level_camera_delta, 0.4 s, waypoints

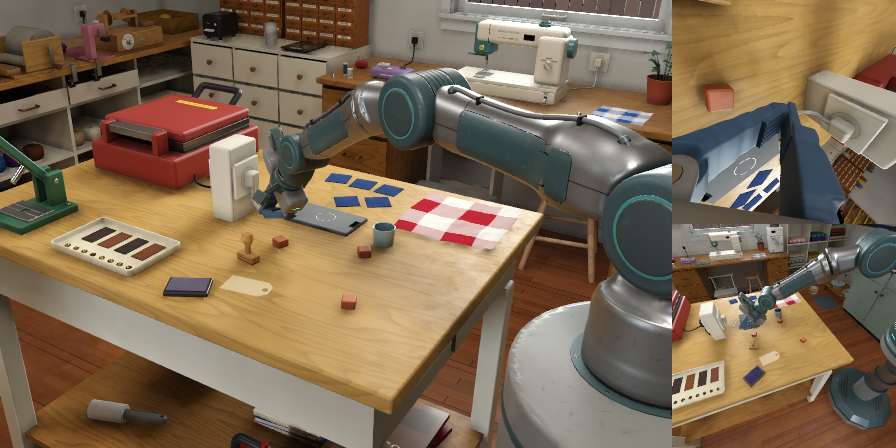R -142 632 1382, -36 75 55, -42 -66 63, 0. Camera 692, 1 43 90, 100 -1 0

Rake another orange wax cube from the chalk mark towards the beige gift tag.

R504529493498500500501
